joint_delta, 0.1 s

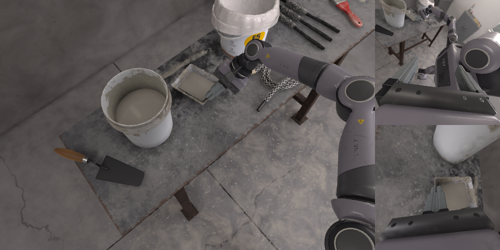R joints 60 99 -81 64 -31 59 -127, 367 -669 57, 61 30 -73, 77 -41 48, 2. L joints 102 28 -38 84 -42 98 2, 318 90 478, -32 -78 -54, -93 14 35, 94. Torso joints 343. Camera 299 -202 819, 15 -41 -90, -98 -17 -8

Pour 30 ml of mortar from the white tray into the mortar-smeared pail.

R506532571530443541565498
